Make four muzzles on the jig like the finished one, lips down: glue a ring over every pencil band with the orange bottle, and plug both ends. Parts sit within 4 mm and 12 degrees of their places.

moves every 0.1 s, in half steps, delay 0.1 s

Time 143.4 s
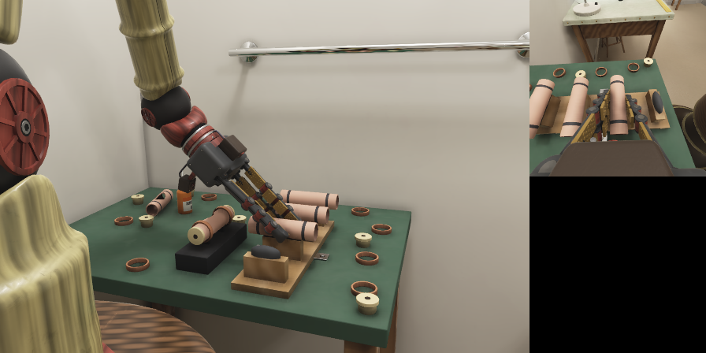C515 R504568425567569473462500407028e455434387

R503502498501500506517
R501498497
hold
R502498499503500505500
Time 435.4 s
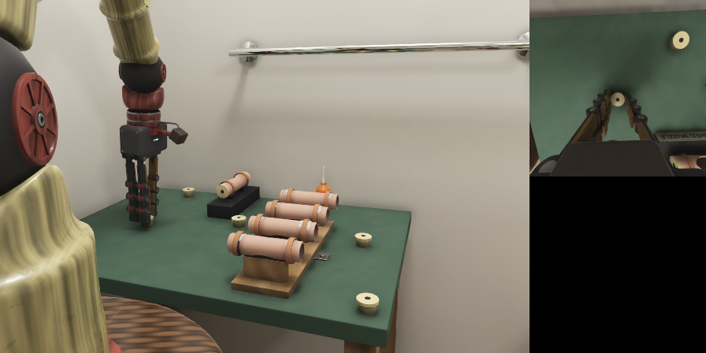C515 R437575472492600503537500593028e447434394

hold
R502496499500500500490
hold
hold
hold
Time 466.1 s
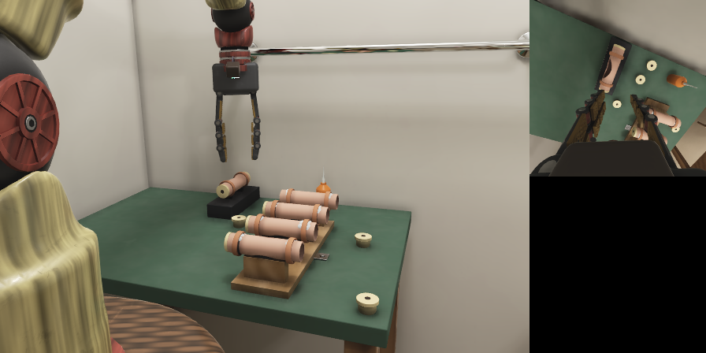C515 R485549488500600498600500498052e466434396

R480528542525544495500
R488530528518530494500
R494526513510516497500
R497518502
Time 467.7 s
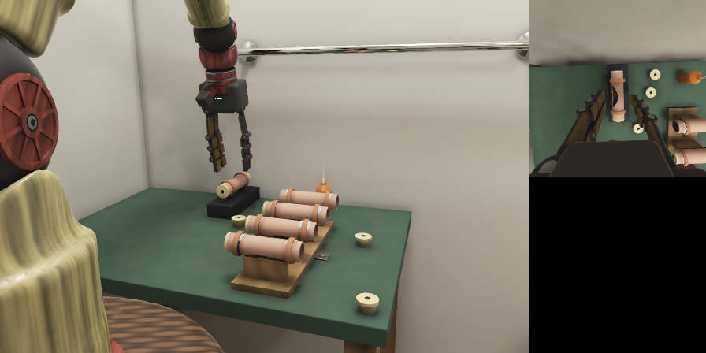C515 R481557498507598517593500464052e463435396

R499516498
R499524498
R500526500
R499528498
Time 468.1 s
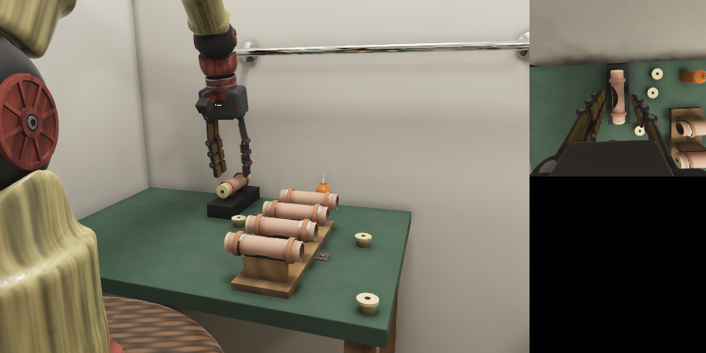C515 R481561498507598517593500463052e463436397

R501528497
R500522496
R501514497502502499474
hold
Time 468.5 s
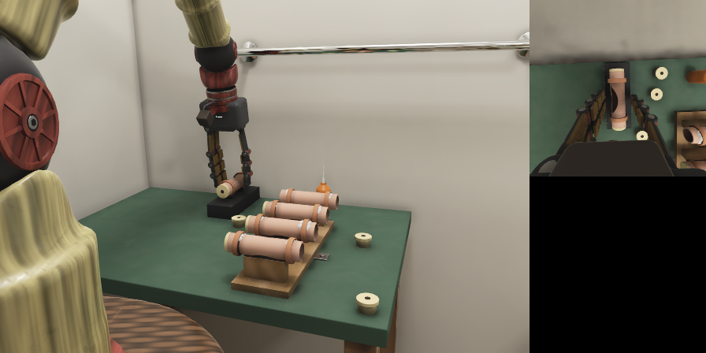C515 R481567498507598517593500463052e463439399

R499500498500500500500
hold
hold
hold
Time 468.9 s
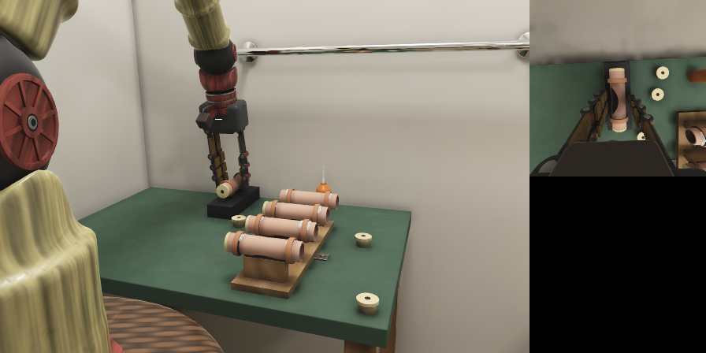C515 R480567498507598517593500462042e463440400

hold
hold
hold
hold
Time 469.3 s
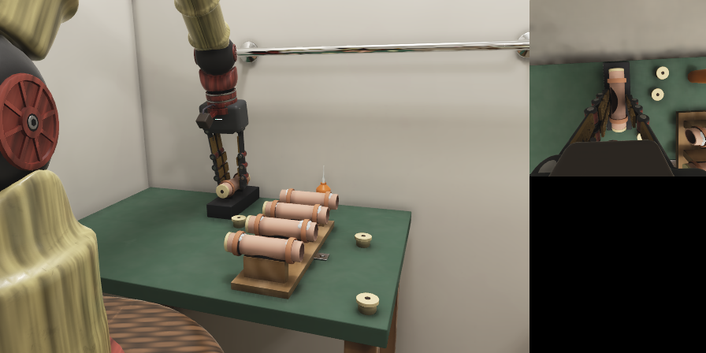C515 R480567498507598517593500462033e463440400

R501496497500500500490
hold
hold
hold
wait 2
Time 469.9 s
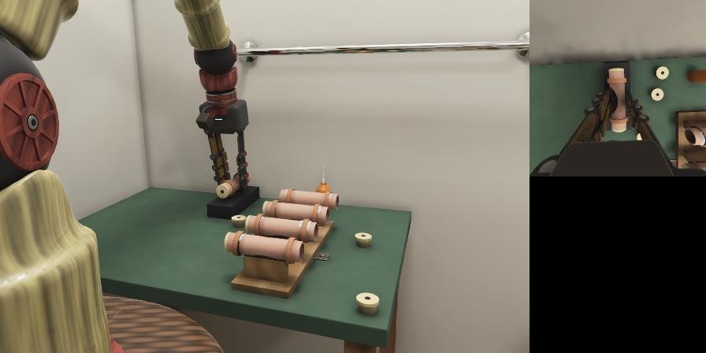C515 R481567498507598517593500462032e463440400

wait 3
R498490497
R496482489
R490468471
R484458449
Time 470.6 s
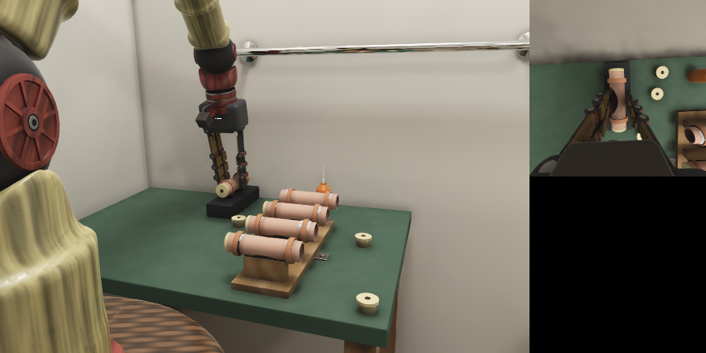C515 R480566498507598517593500462033e463439399

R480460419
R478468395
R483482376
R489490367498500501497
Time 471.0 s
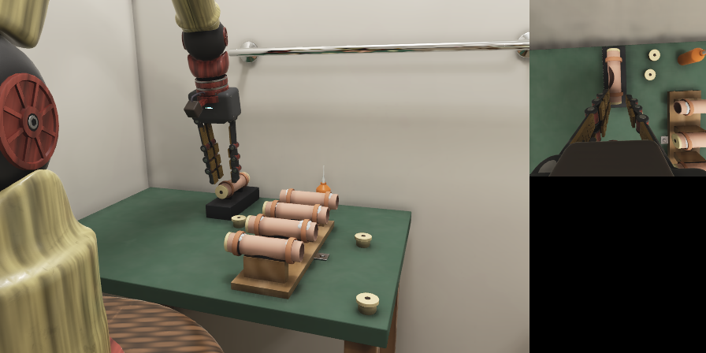C515 R477559483508598518593500462029e460427387

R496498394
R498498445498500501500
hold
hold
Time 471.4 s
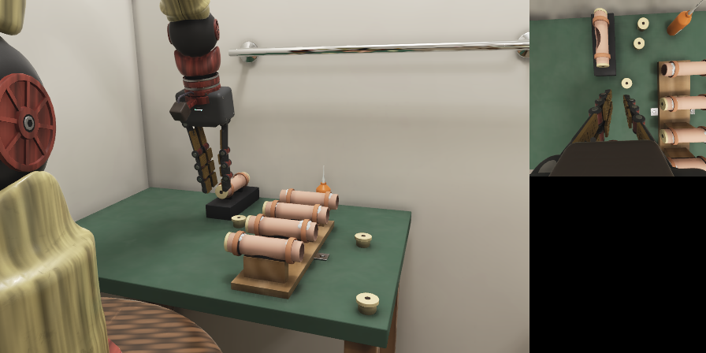C515 R475558462507598519593500463023e459419374

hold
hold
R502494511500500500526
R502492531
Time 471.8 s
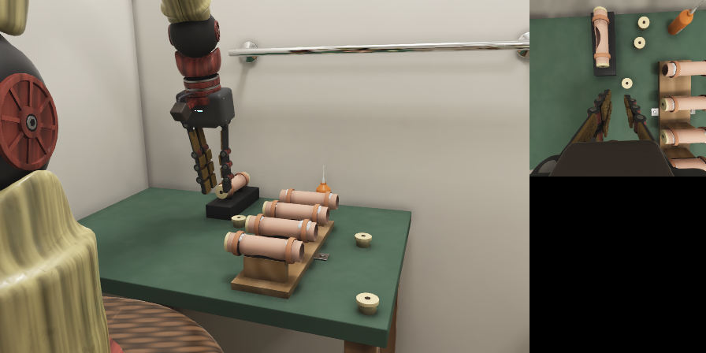C515 R475558463507598518593500463026e459419374

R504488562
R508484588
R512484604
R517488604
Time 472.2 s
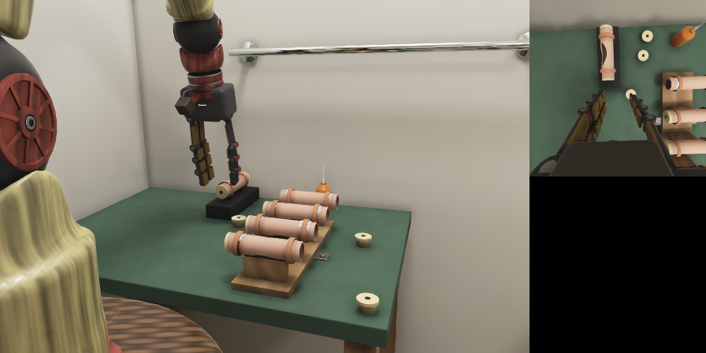C515 R476557475507598517593500462052e460423381

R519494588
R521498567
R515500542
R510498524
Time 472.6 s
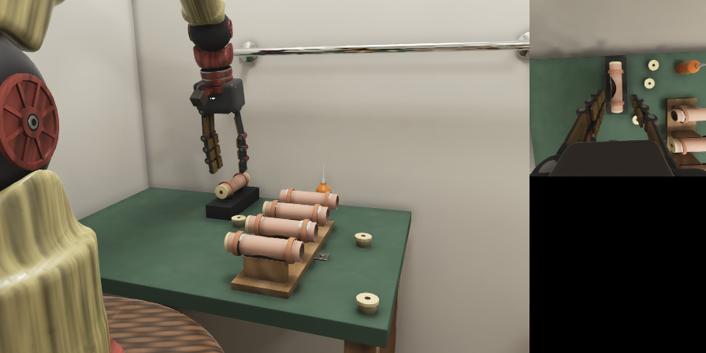C515 R479556493507598517593500463052e462432393

R504498507
hold
hold
hold
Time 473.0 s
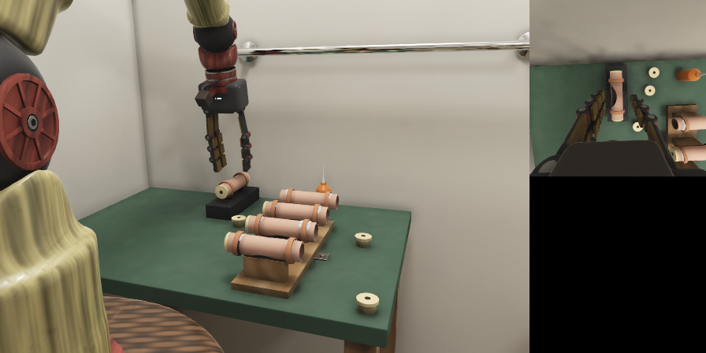C515 R481557497507598517593500463052e463434395

hold
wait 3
R500506500
R498516501
R498526501500502500500
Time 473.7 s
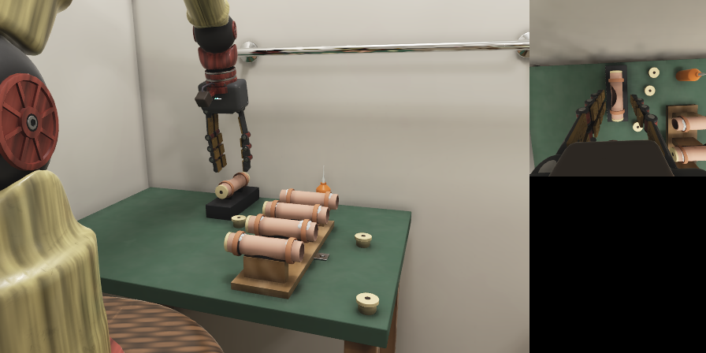C515 R481557497507598518593500463052e463434395

R498528501
R499530498
R501526497
R501518497
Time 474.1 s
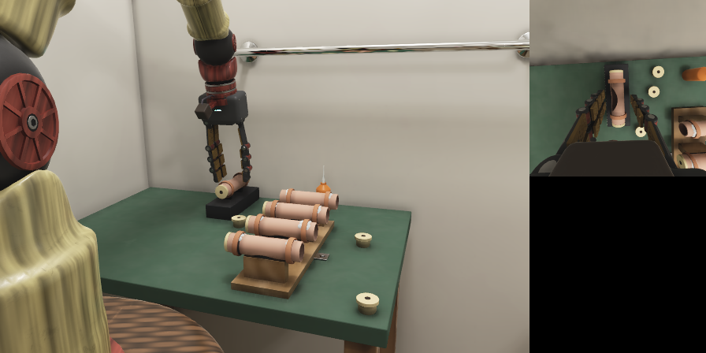C515 R480563497507598517592500462052e463437398

R501512497500500500474
R499506498
R499502498
hold
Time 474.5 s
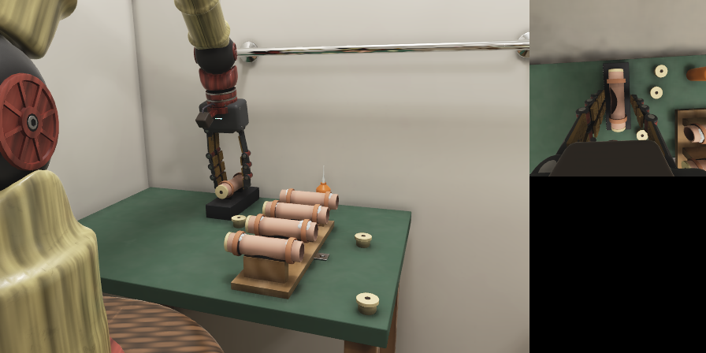C515 R481567497507598517592500462051e463439399

hold
hold
hold
hold
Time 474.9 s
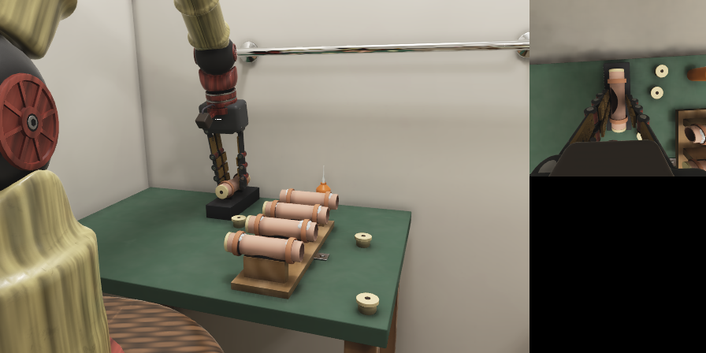C515 R480567497507598517592500462033e463439399

hold
R501496497500500500490
hold
hold
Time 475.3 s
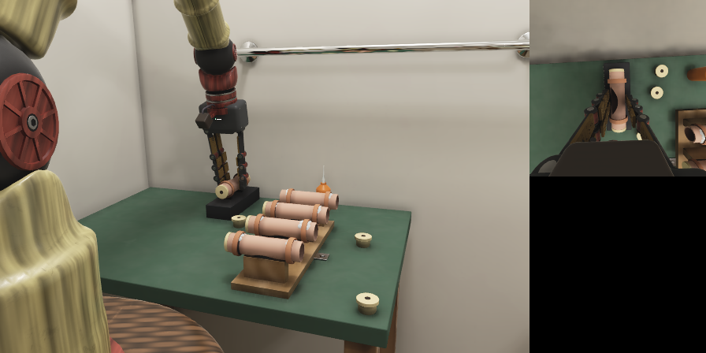C515 R480567497507598517592500462033e463439399

hold
hold
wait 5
R500490496
R497482490
